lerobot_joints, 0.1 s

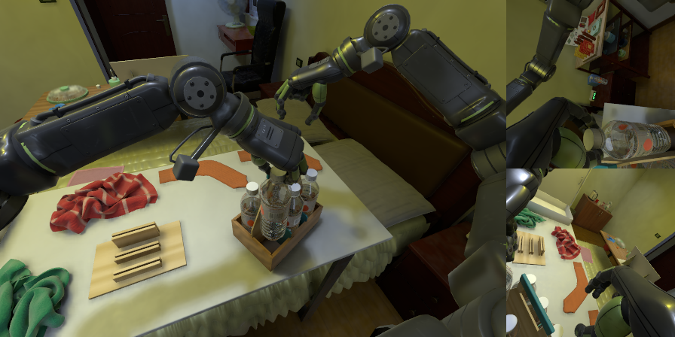R joints 86 64 -59 93 107 -77 -21, 500 -283 1175, 8 11 -99, 61 78 14, 48, tips 15 15 125, 24 79 126, 6 79 125, -10 40 66, -21 40 59. L joints 95 5 -76 93 105 -61 -52, 369 -183 1140, 33 -29 -90, 66 75 0, 22, tips 14 -25 124, 24 -63 126, 6 -61 125, -10 -43 56, -22 -42 51. Torso joints 459. Base. Camera 102 -31 1433, 69 -25 -68, -34 -94 0
{"right_j1.pos": 86.4, "right_j2.pos": 64.4, "right_j3.pos": -58.5, "right_j4.pos": 93.2, "right_j5.pos": 107.1, "right_j6.pos": -76.6, "right_j7.pos": -21.1, "right_grip.pos": 50, "right_thumb_x.pos": 14.6, "right_thumb_y.pos": 15.5, "right_thumb_z.pos": 124.6, "right_index_x.pos": 24.0, "right_index_y.pos": 78.7, "right_index_z.pos": 125.7, "right_middle_x.pos": 6.1, "right_middle_y.pos": 78.7, "right_middle_z.pos": 125.0, "right_ring_x.pos": -9.9, "right_ring_y.pos": 40.4, "right_ring_z.pos": 66.0, "right_little_x.pos": -21.1, "right_little_y.pos": 39.5, "right_little_z.pos": 59.0, "left_j1.pos": 94.8, "left_j2.pos": 5.2, "left_j3.pos": -75.7, "left_j4.pos": 93.0, "left_j5.pos": 105.0, "left_j6.pos": -61.3, "left_j7.pos": -52.3, "left_grip.pos": 23, "left_thumb_x.pos": 14.3, "left_thumb_y.pos": -25.3, "left_thumb_z.pos": 124.4, "left_index_x.pos": 24.3, "left_index_y.pos": -63.2, "left_index_z.pos": 125.8, "left_middle_x.pos": 6.2, "left_middle_y.pos": -61.3, "left_middle_z.pos": 125.1, "left_ring_x.pos": -10.2, "left_ring_y.pos": -42.9, "left_ring_z.pos": 56.2, "left_little_x.pos": -21.8, "left_little_y.pos": -41.8, "left_little_z.pos": 51.2, "t1.pos": 458.8, "forward.pos": 0.0, "left.pos": 0.0, "turn_left.pos": 0.0}

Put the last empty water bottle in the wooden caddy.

{"right_j1.pos": 86.4, "right_j2.pos": 64.4, "right_j3.pos": -58.5, "right_j4.pos": 93.1, "right_j5.pos": 107.1, "right_j6.pos": -76.6, "right_j7.pos": -21.1, "right_grip.pos": 51, "right_thumb_x.pos": 14.6, "right_thumb_y.pos": 15.6, "right_thumb_z.pos": 124.6, "right_index_x.pos": 24.0, "right_index_y.pos": 78.7, "right_index_z.pos": 125.8, "right_middle_x.pos": 6.0, "right_middle_y.pos": 79.1, "right_middle_z.pos": 124.9, "right_ring_x.pos": -9.9, "right_ring_y.pos": 40.5, "right_ring_z.pos": 66.5, "right_little_x.pos": -20.8, "right_little_y.pos": 39.6, "right_little_z.pos": 59.1, "left_j1.pos": 93.3, "left_j2.pos": 3.3, "left_j3.pos": -76.5, "left_j4.pos": 89.2, "left_j5.pos": 105.8, "left_j6.pos": -62.7, "left_j7.pos": -54.9, "left_grip.pos": 7, "left_thumb_x.pos": 15.9, "left_thumb_y.pos": -34.0, "left_thumb_z.pos": 122.9, "left_index_x.pos": 23.1, "left_index_y.pos": -56.4, "left_index_z.pos": 123.9, "left_middle_x.pos": 6.1, "left_middle_y.pos": -58.6, "left_middle_z.pos": 124.2, "left_ring_x.pos": -10.4, "left_ring_y.pos": -43.2, "left_ring_z.pos": 55.8, "left_little_x.pos": -21.4, "left_little_y.pos": -41.8, "left_little_z.pos": 51.2, "t1.pos": 458.8, "forward.pos": 0.1, "left.pos": 0.1, "turn_left.pos": 0.0}
